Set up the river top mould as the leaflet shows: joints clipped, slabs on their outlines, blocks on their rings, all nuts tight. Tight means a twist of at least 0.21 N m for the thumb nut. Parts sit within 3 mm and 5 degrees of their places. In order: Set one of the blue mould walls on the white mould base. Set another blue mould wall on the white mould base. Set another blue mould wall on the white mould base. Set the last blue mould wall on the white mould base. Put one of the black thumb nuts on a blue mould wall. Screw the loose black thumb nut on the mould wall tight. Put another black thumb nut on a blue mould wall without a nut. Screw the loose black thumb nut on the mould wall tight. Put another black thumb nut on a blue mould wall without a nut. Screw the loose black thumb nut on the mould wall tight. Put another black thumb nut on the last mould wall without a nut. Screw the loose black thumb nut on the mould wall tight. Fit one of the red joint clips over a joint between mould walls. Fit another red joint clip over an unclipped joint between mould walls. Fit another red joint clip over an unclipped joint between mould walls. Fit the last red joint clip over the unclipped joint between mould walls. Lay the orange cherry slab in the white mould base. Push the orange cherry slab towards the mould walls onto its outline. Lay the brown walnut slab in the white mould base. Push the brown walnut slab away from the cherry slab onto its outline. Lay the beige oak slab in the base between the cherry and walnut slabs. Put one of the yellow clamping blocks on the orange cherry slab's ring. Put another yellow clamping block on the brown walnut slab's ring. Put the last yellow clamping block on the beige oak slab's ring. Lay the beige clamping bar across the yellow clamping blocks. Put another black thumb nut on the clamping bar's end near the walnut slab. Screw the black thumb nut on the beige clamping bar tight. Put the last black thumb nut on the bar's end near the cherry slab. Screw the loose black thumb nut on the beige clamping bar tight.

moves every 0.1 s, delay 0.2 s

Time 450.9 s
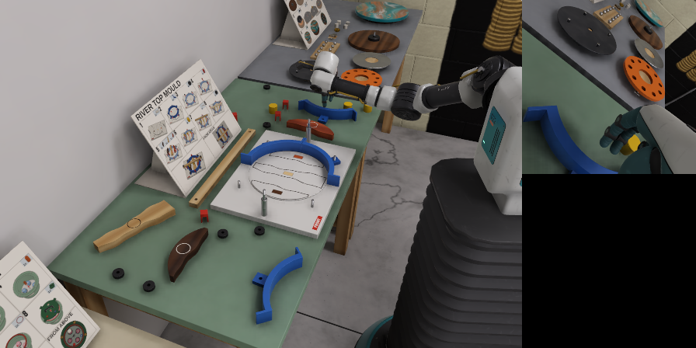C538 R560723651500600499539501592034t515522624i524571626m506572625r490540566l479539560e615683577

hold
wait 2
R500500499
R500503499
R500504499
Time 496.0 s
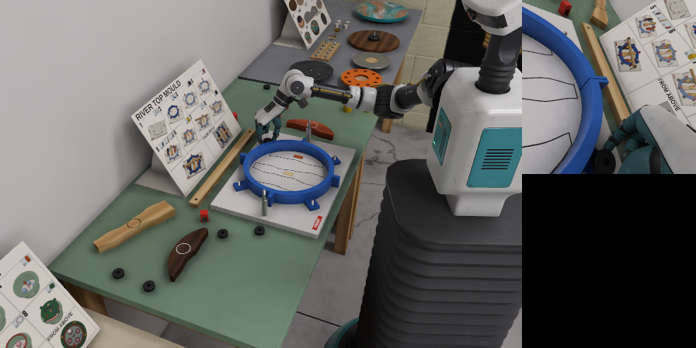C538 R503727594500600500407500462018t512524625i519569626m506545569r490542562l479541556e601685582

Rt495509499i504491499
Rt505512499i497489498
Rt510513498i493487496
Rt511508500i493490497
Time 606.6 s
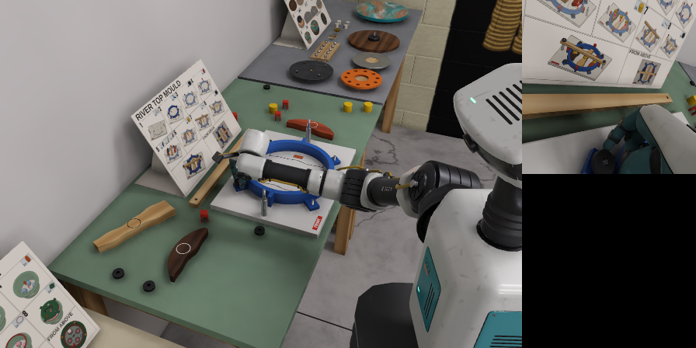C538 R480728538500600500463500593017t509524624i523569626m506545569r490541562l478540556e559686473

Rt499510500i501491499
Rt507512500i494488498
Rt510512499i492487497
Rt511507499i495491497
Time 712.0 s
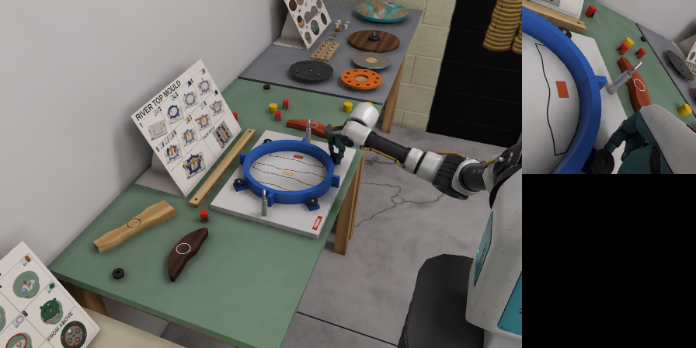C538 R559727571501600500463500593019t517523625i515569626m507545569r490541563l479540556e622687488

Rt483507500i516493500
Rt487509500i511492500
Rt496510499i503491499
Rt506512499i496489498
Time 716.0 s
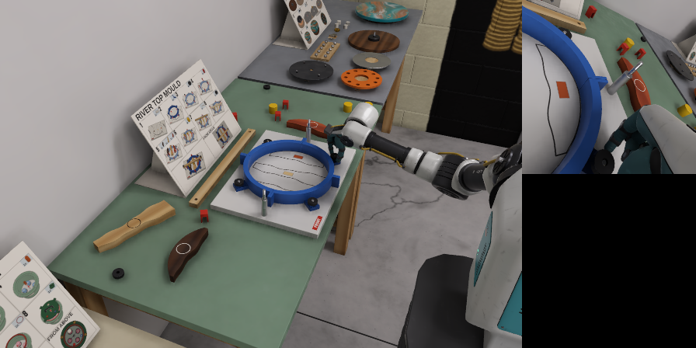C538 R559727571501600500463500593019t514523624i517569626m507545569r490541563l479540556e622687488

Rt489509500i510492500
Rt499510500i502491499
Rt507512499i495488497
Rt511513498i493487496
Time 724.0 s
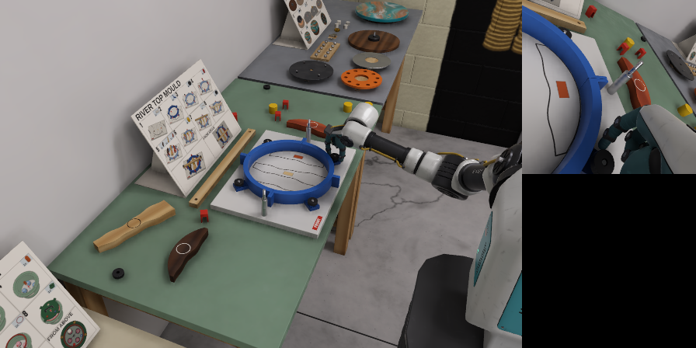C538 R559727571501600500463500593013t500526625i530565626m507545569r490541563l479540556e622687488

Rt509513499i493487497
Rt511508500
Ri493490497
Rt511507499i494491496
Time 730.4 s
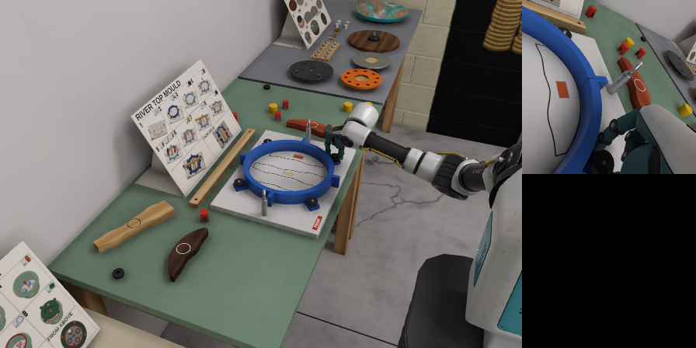C538 R559727571500600500463500593005t503532625i529560626m507545569r490541563l479540556e622687488

Rt513509497i492491495
Rt513510497i493490496
Rt513512496i494489496
Ri496487496
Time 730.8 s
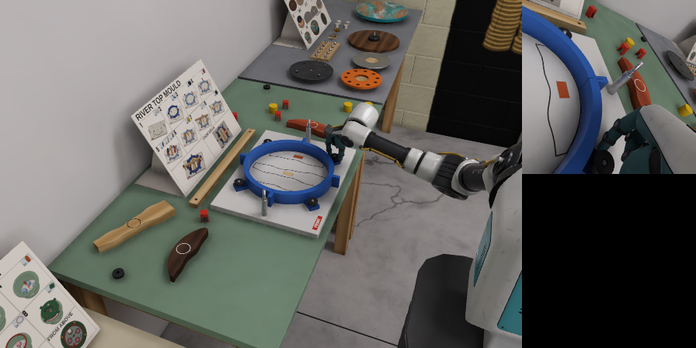C538 R559727571501600500463500593012t509527625i520565626m507545569r490541563l479540556e622687488

Rt509514496
Rt504499500i498502500
Rt502496500i498504500
Rt500496500i500504500
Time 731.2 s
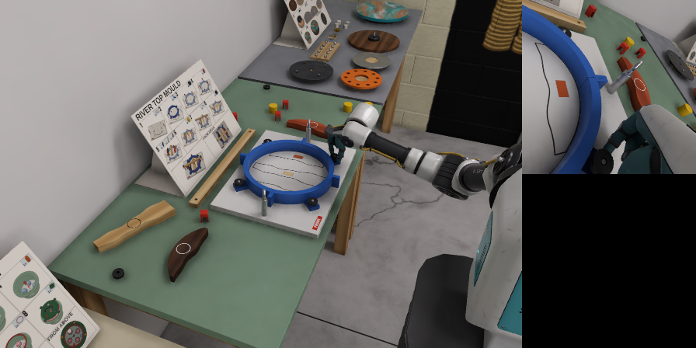C538 R559727571501600500463500593015t516525625i515566626m507545569r490541563l479540556e622687488

Rt494498500i506502500
Rt487502500i513498500
Rt483507500i516494500
Rt487509500i511492500
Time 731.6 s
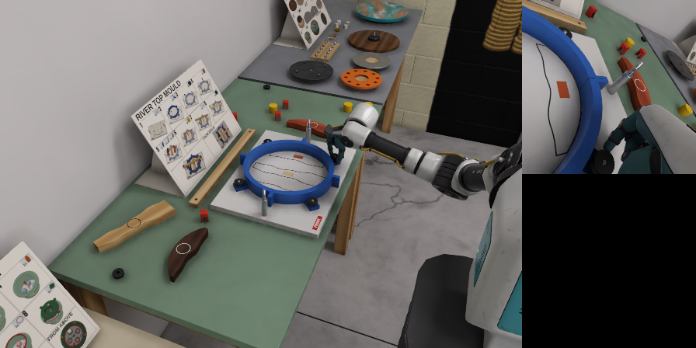C538 R559727571501600500463500593019t510523625i521569626m507545569r490541563l479540556e622687488

Rt496510499i503491499
Rt506512499i496488498
Rt510513498i492487496
Rt511507500i493489497
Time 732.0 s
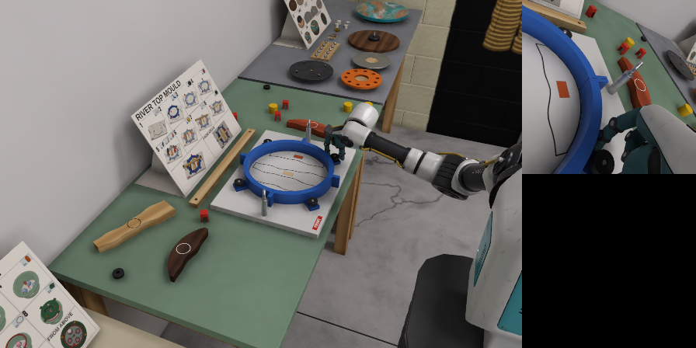C538 R559727571501600500463500593003t500534624i531560626m507545569r490541563l479540556e622687488

hold
Rt512507499i494490496
Rt512508498i493490496
Rt513508497i492490495
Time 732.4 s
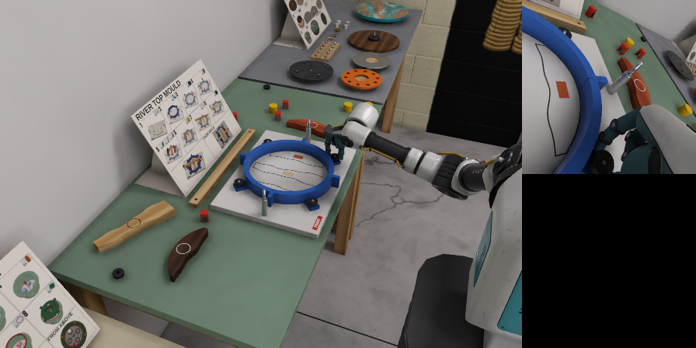C538 R559727571500600500463500593006t502532625i529561626m507545569r490541563l479540556e622687488

Rt512509497i492489496
Rt512511496i493488495
R500498498t511512496i495487496
hold
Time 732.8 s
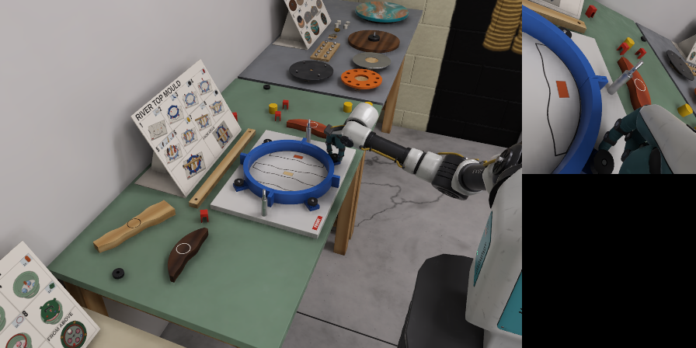C538 R559727571501600500463500593012t511528625i519565626m507545569r490541563l479540556e622687488

Rt503499500i498501500
Rt502496500i499504500
Rt501495500i499504500
Rt497497500i503503500
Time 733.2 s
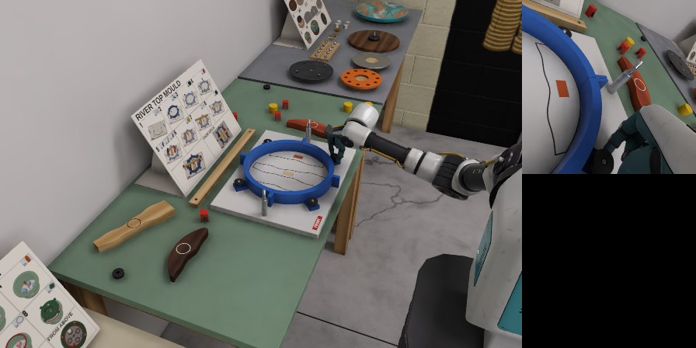C538 R559727571500600500463500593016t516525624i515568626m507545569r490541563l479540556e622687487

Rt489500500i510499500
Rt483505500i515495500
Rt484508500i514492500
Rt493510499i507492499
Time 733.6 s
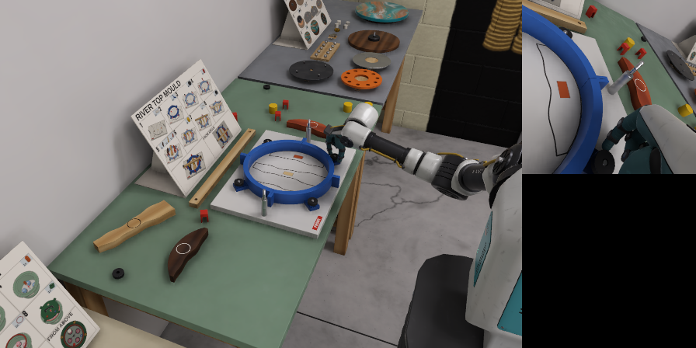C538 R559727571501600500463500593017t506524625i525568626m507545569r490541563l479540556e622687487

Rt503511499i499490498
Rt509513499i493487497
Rt511508500i493490497
hold
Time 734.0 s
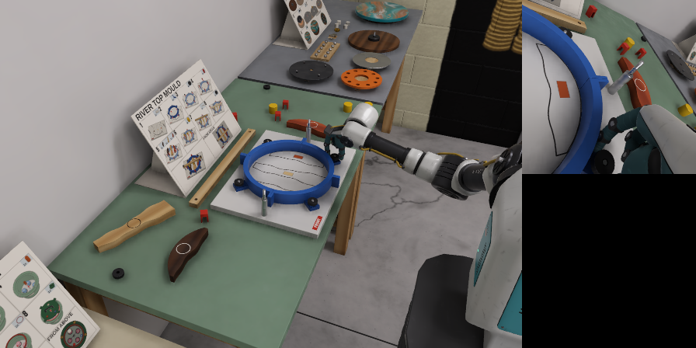C538 R559727571501600500463500593003t501534624i530559625m507545569r490541563l479540556e622687487

Rt511507499i494491497
Rt511507498i493491496
Rt512508497i493491496
Rt513509497i493491496
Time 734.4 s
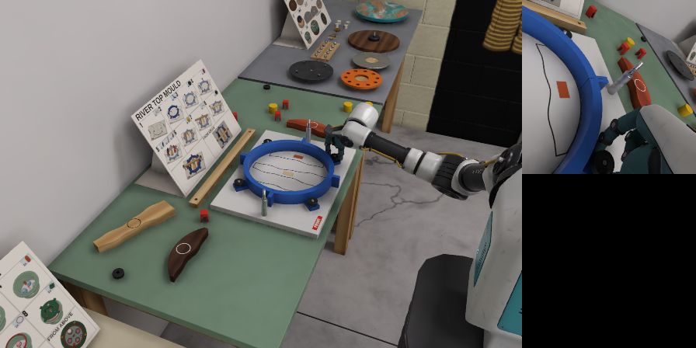C538 R559727571500600500463500593006t504532625i527561626m507545569r490541563l479540556e622687488

Rt512511497i493490496
Rt512512496i494489496
hold
Rt505500500i497500500
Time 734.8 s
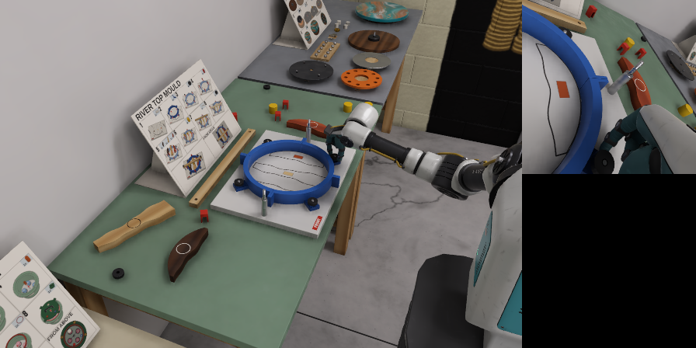C538 R559727571500600500463500593012t512527625i518565626m507545569r490541563l479540556e622687487

Rt502498500i498503500
Rt502496500i499505500
Rt499497499i501503499
Rt492499500i507501500
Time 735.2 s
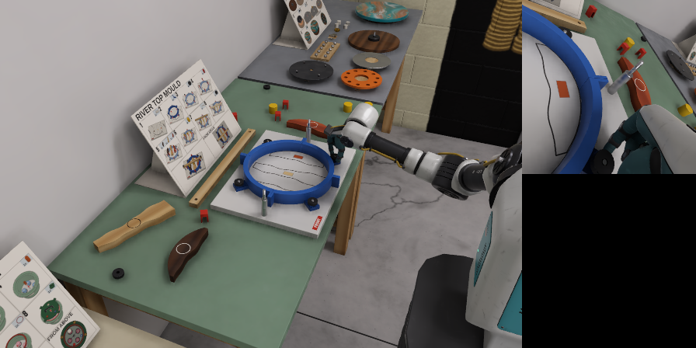C538 R559727571501600500463500593016t516525625i515568626m507545569r490541563l479540556e622687487

Rt485503500i513497500
Rt483507500i515493500
Rt489509500i510492500
Rt499510500i502491499
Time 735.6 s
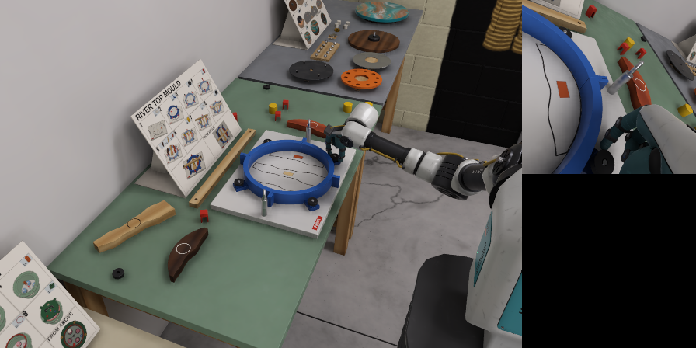C538 R559727571501600500463500593015t502526625i528566626m507545569r490541563l479540556e622687487

Rt507512499i495488498
Rt511513498i493487496
Rt511507499i494490497
Ri494491497
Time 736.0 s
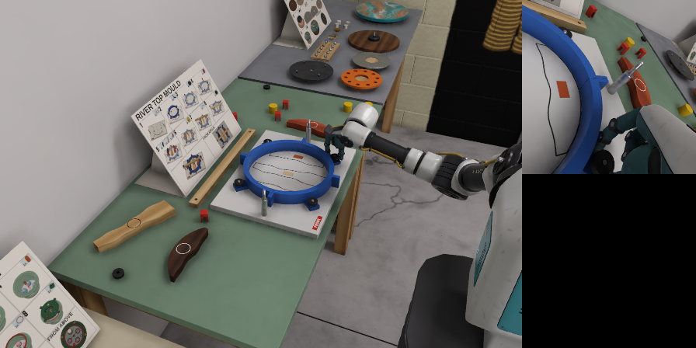C538 R559727571501600500463500593003t501534624i530559626m507545569r490541563l479540556e622687487

Rt511507498i493491496
Rt512508498i493491496
Rt513509498i493491496
Rt513510497i492490496
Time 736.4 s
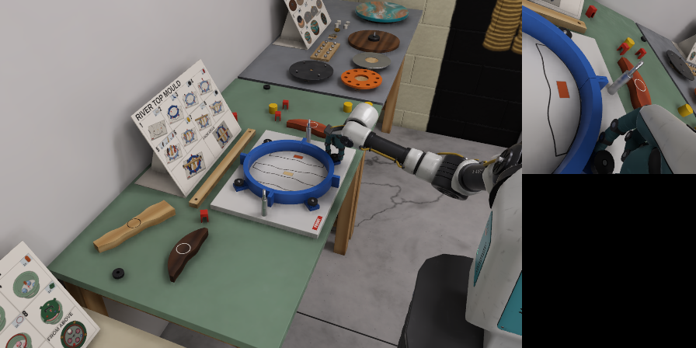C538 R559727571500600500463500593007t504531624i526561626m507545569r490541563l479540556e622687487

Rt513511497i493489496
Rt512513496i495488496
hold
Rt504500499i498501500
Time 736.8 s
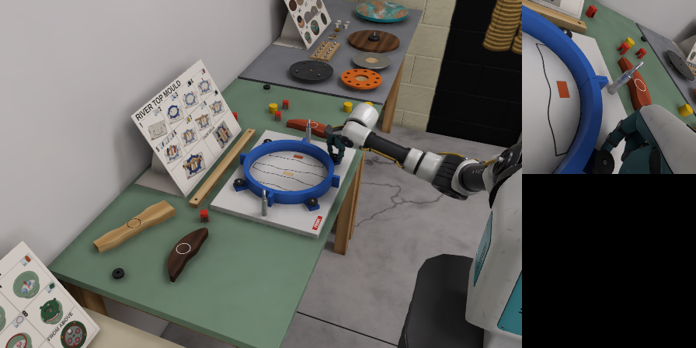C538 R559727571501600500463500593013t514526625i516565626m507545569r490541563l479540556e622687487

Rt503497499i499504500
Rt501496500i499504500
Rt495498500i504502500
Rt487501500i511499500
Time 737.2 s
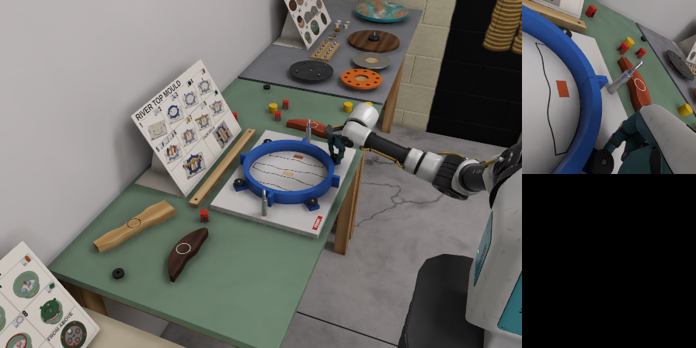C538 R559727571500600500463500593018t517524624i515568626m507545569r490541563l479540556e622687487

Rt483506500i516494500
Rt486508500i514493500
Rt495510500i505491499
Rt505512499i497489497
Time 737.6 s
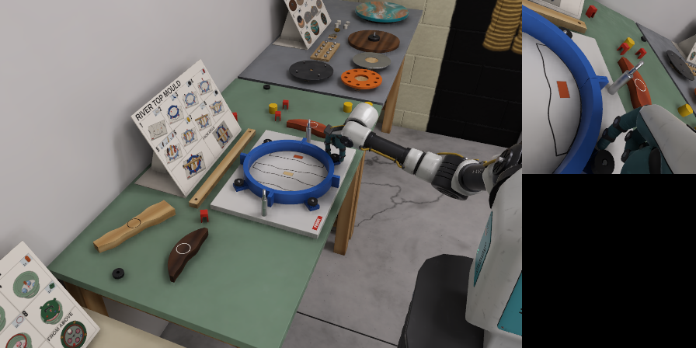C538 R559727571501600500463500593011t498528625i532563626m507545569r490541563l479540556e622687487

Rt510513498i492487496
Rt511508499i493489497
Rt511507500i494490497
Rt512507500i494490497
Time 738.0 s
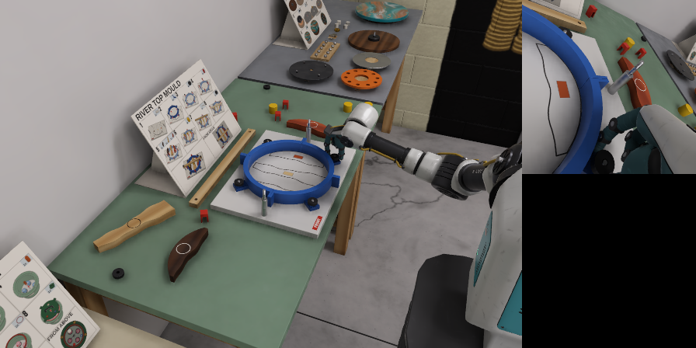C538 R559727571500600500463500593004t501533624i529560626m507545569r490541563l479540556e622687487

Rt512508498i493490496
Rt513508498i492490496
Rt513509497i492489496
Rt513511496i493488495
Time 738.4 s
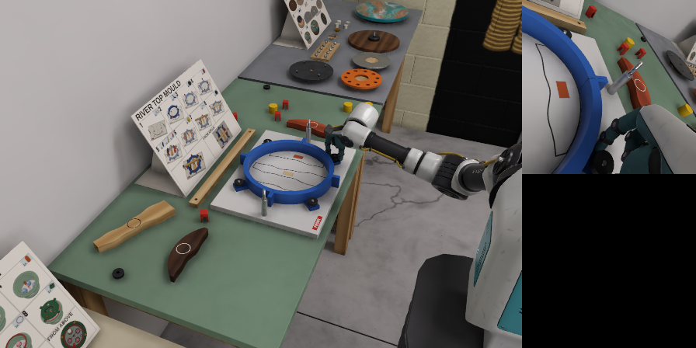C538 R559727571500600500463500593009t505530625i525563626m507545569r490541563l479540556e622687488

Rt511513496i494488496
Rt509514496
Rt504500500i498500500
Rt502497500i500503500
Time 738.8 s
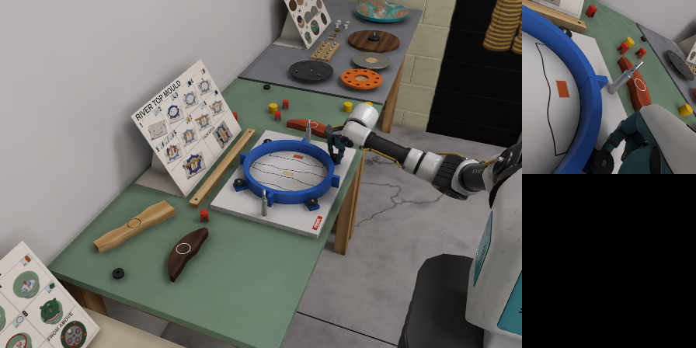C538 R559727571501600500463500593013t516527625i515565626m507545569r490541563l479540556e622687487

Rt501495500i500504500
R500498499t497497499i502503499
Rt490499500i508500500
Rt484504500i514496500
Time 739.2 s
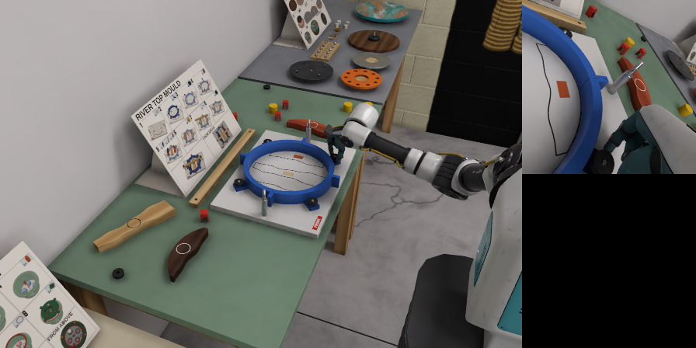C538 R559727571500600500463500593019t516523625i515569626m507545569r490541563l479540556e622687487

Rt484508500i515493500
Rt491509499i509492499
Rt501511499i500490498
Rt508512499i494488497
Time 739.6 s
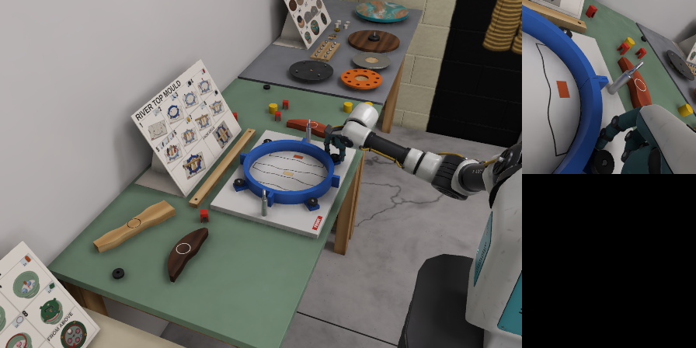C538 R559727571501600500463500593007t498531624i532561625m507545569r490541563l479540556e622687487

Rt510512499i493488497
Rt510507500i494491498
Rt511506499i494491497
Rt511507499i493492497
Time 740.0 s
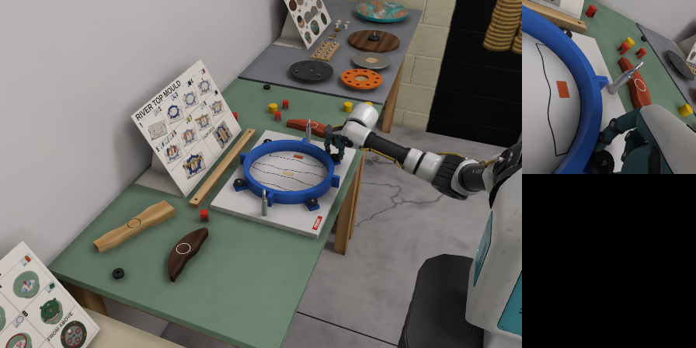C538 R559727571500600500463500593003t501534624i529559626m507545569r490541563l479540556e622687487

Rt512508498i493491496
Rt512509497i492491496
Rt513510497i493490496
Rt513511496i494489496
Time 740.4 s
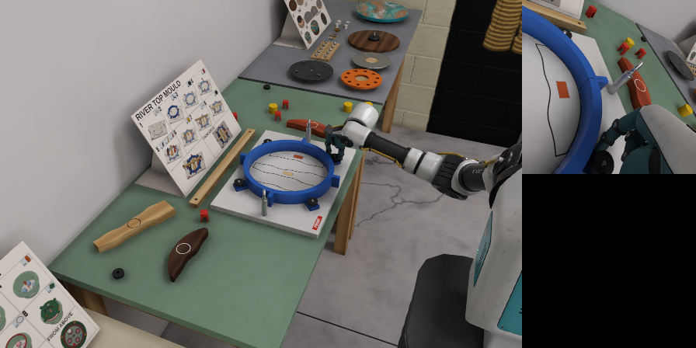C538 R559727571500600500463500593010t507529625i522563626m507545569r490541563l479540556e622687488

Rt511513496i496488496
hold
R500498498t503499500i498502500
Rt501496500i499505500
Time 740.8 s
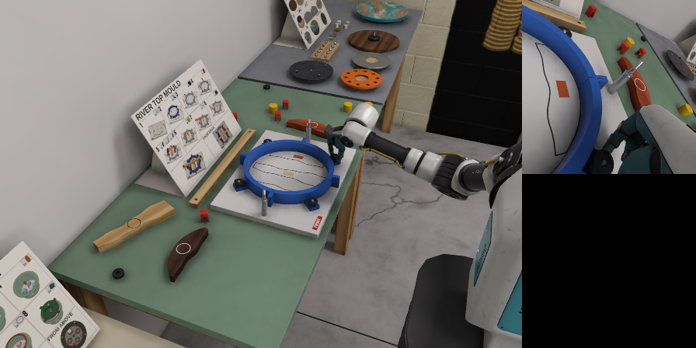C538 R559727571501600500463500593013t516527625i515564626m507545569r490541563l479540556e622687487

Rt499496500i500505500
Rt493498500i506502500
Rt486502500i512498500
Rt484507500i516493500
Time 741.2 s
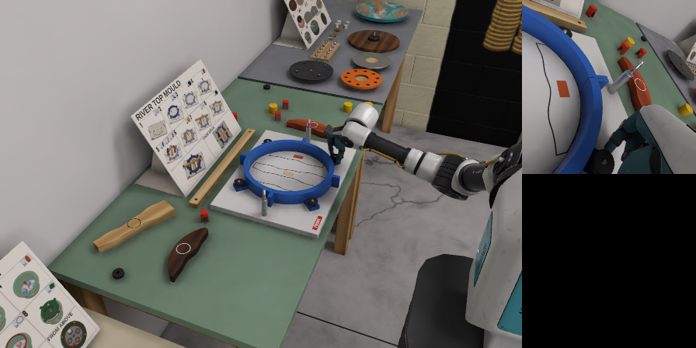C538 R559727571501600500463500593019t512523625i518569626m507545569r490541563l479540556e622687487

Rt488509500i512492500
Rt497510499i504491499
Rt506512499i496489498
Rt510513498i492487496
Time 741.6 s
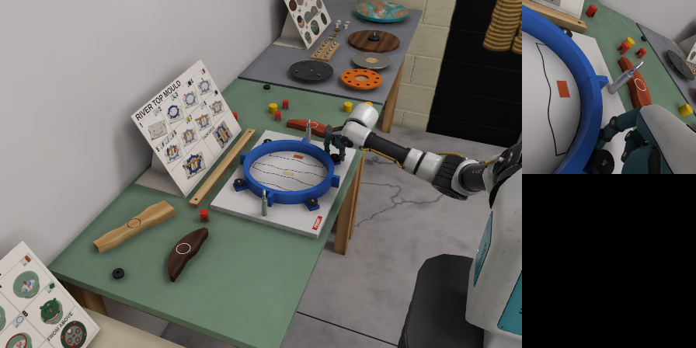C538 R559727571501600500463500593004t499533625i532560626m507545569r490541563l479540556e622687487

Rt511507500i493490497
Rt511507499
Rt511507499i493491497
Rt512508498i493491496
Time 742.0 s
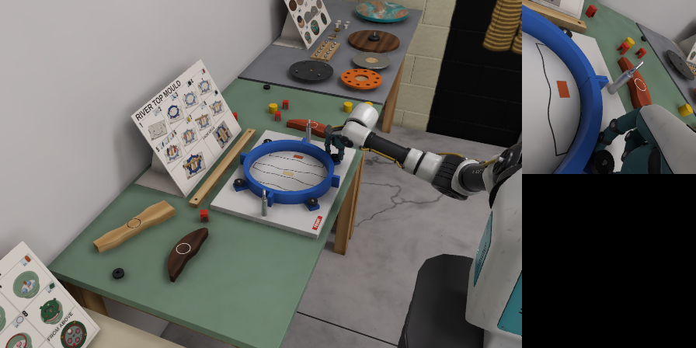C538 R559727571501600500463500593004t502533625i529560626m507545569r490541563l479540556e622687487

Rt513508497i492491495
Rt513510497i493490496
Rt513511497i493489496
Rt512513496i495488496
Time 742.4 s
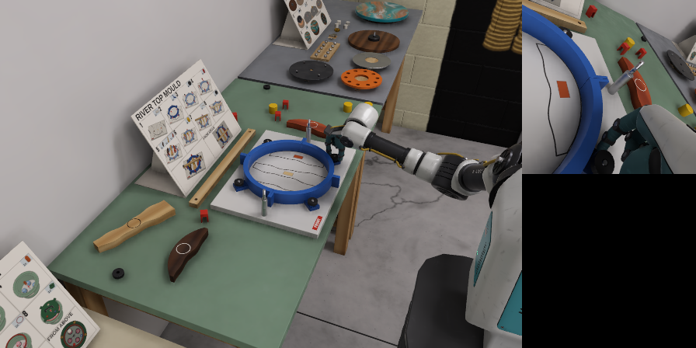C538 R559728571501600500463500593011t507528624i522564626m507545569r490541563l479540556e622687487

hold
Rt504500499i498500500
Rt502497500i499503500
Rt501496500i499504500
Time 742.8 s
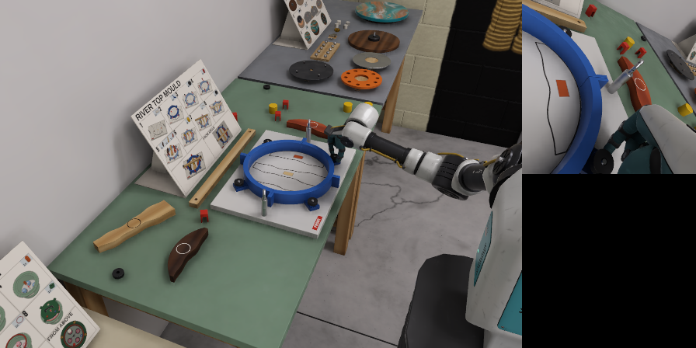C538 R559728571501600500463500593014t515526624i515566626m507545569r490541563l479540556e622687487

Rt497497500i503503500
Rt489501500i510500500
Rt484505500i516495500
Rt485508500i515492500
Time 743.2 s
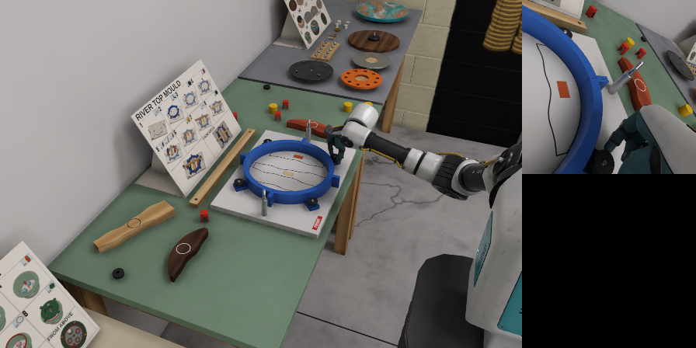C538 R559727571501600500463500593019t512523624i518569626m507545569r490541563l479540556e622687487

Rt493509499i507491499
Rt503511499i498489498
Rt509513499i493487497
Rt511508500i493490497
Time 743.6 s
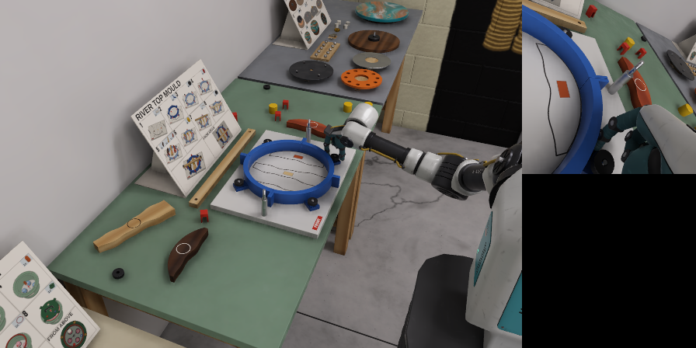C538 R559727571501600500463500593005t499533624i532560625m507545569r490541563l479540556e622687487

Rt511507500
Rt511507499i493491496
Rt511508498i493491496
Rt511509498i492490496
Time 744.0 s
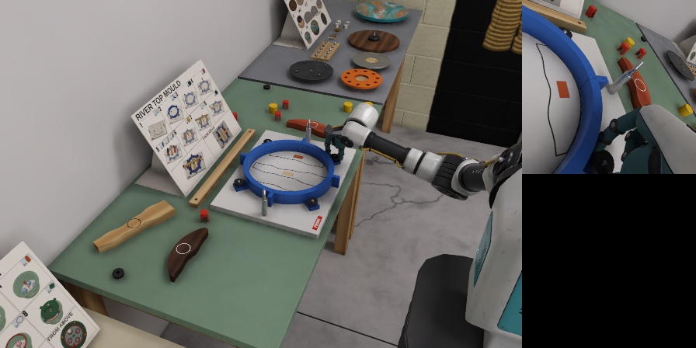C538 R559727571500600500463500593006t503532625i529561626m507545569r490541563l479540556e622687487

Rt512510497i493490496
Rt512511497i493489496
Rt511512496i494488496
Rt509513496
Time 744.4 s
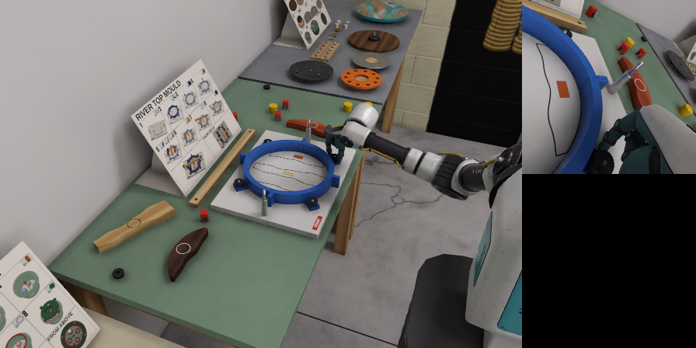C538 R559727571501600500463500593011t510528625i521564626m507545569r490541563l479540556e622687487

Rt504500499i497500500
Rt502498500i499502500
Rt501496500i499504500
Rt499497499i501503499
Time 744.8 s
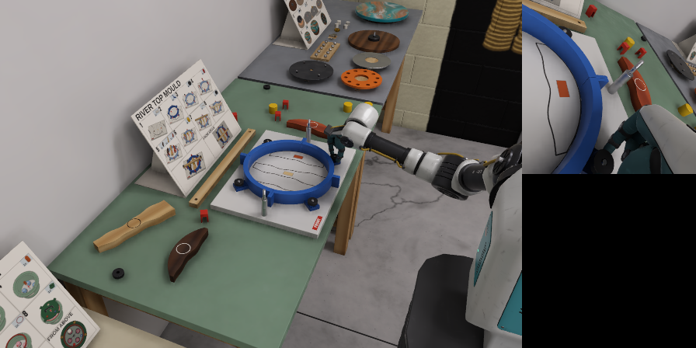C538 R559728571501600500463500593015t516526625i515566626m507545569r490541563l479540556e622687487

Rt492498500i507501500
Rt485503500i513497500
Rt483507500i515493500
Rt489509500i510492500
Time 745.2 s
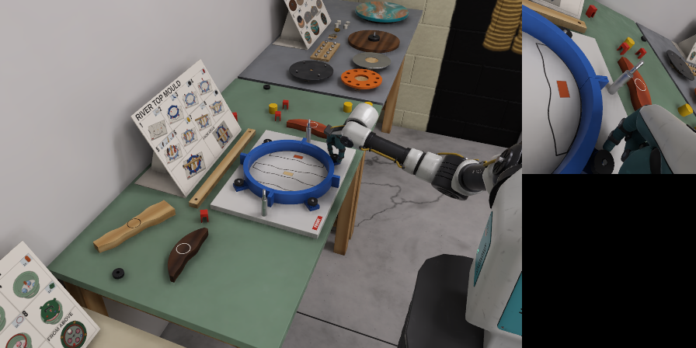C538 R559727571501600500463500593017t505524625i525567626m507545569r490541563l479540556e622687487

Rt499510500i502491499
Rt507512499i495488497
Rt511513498i493487496
Rt511507499i494491497
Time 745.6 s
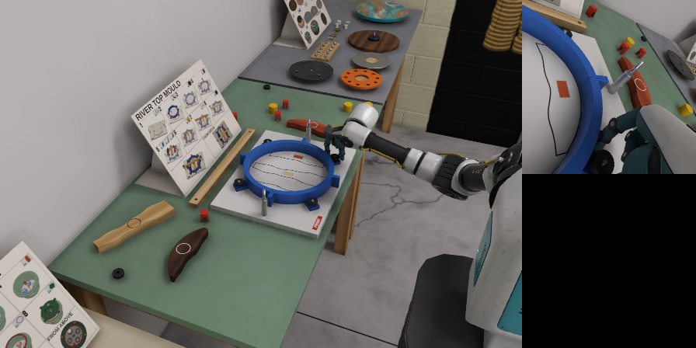C538 R559727571501600500463500593003t500534625i531559626m507545569r490541563l479540556e622687487

Ri494491497
Rt511506499i493491497
Rt512507498i493491496
Rt513508497i493491496
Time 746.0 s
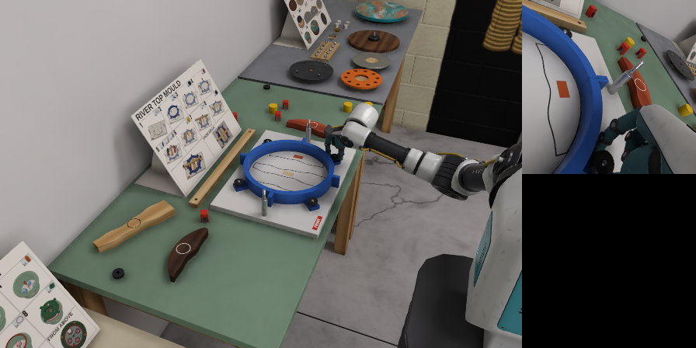C538 R559727571500600500463500593006t503532625i527561626m507545569r490541563l479540556e622687487

Rt513510497i493490496
Rt512511497i493489496
Rt511513496
hold
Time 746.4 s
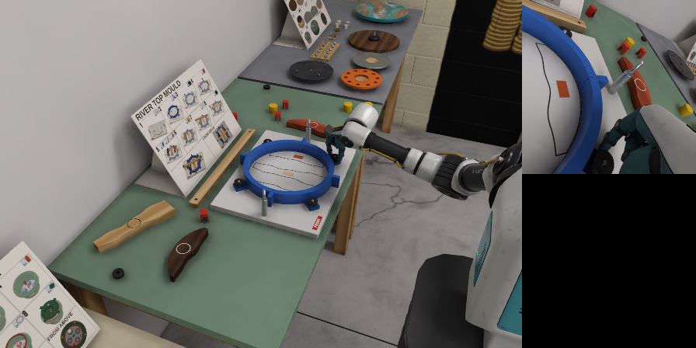C538 R559728571500600500463500593012t511527625i519564626m507545569r490541563l479540556e622687487

Rt503499499i498502500
Rt502496500i499505500
Rt501496500
Rt495498500i504503500
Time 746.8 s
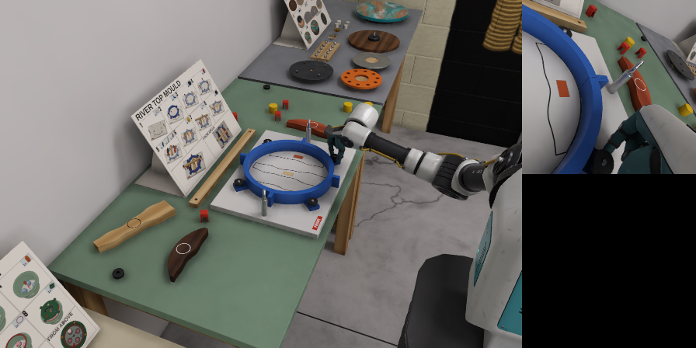C538 R559728571501600500463500593016t516525624i515567626m507545569r490541563l479540556e622687487

Rt487501500i511499500
R501499499t483506500i515494500
Rt486508500i514492500
Rt495510499i505491499
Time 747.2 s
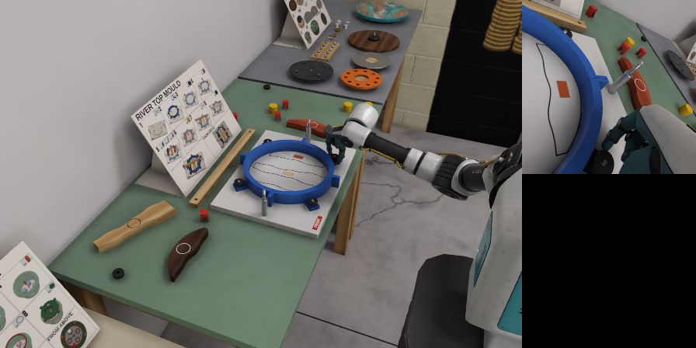C538 R559728571501600500463500593014t502526625i528566626m507545569r490541563l479540556e622687487

Rt504512499i497489498
Rt510513499i492487497
Rt511507500i493490497
hold
